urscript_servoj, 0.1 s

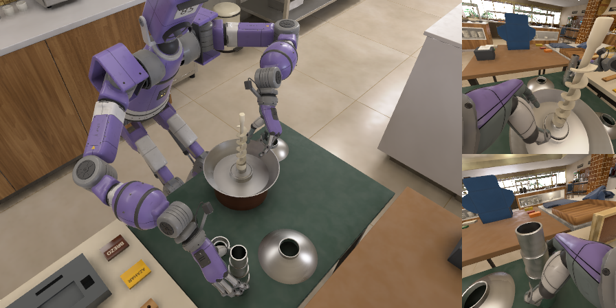R joints 88 56 -48 77 57 -42 71, 710 -353 103, 41 53 -74, 79 -62 0, 77, tips 15 1 124, 21 93 125, 4 93 125, -12 93 122. L joints 126 42 -90 116 -108 49 -97, 512 -27 177, -19 -56 -81, -98 20 8, 33, tips 15 -13 124, 15 -79 125, 6 -44 73, -10 -40 65. Torso joints 297. Base. Camera 946 -652 977, -44 51 -74, 77 64 -1
servoj([1.5316, 0.9738, -0.8377, 1.3495, 0.9951, -0.7413, 1.2309]) # right
rq_move(50) # right
set_thumb([0.015, 0.001, 0.124]) # right
set_index([0.021, 0.093, 0.125]) # right
set_middle([0.004, 0.093, 0.125]) # right
set_ring([-0.012, 0.093, 0.122]) # right
servoj([2.2008, 0.7415, -1.5630, 2.0219, -1.8930, 0.8518, -1.6980]) # left
rq_move(167) # left
set_thumb([0.015, -0.013, 0.124]) # left
set_index([0.015, -0.079, 0.125]) # left
set_middle([0.006, -0.044, 0.073]) # left
set_ring([-0.010, -0.040, 0.065]) # left
set_torso([0.297])
set_base([0.000, 0.000, 0.0000])

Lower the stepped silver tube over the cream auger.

servoj([1.5327, 0.9724, -0.8378, 1.3472, 0.9949, -0.7409, 1.2295]) # right
rq_move(49) # right
set_thumb([0.015, 0.000, 0.124]) # right
servoj([2.1997, 0.7818, -1.5551, 2.0371, -1.8723, 0.8456, -1.7189]) # left
set_middle([0.006, -0.044, 0.074]) # left
set_ring([-0.010, -0.040, 0.066]) # left
set_base([0.000, 0.000, -0.0001])
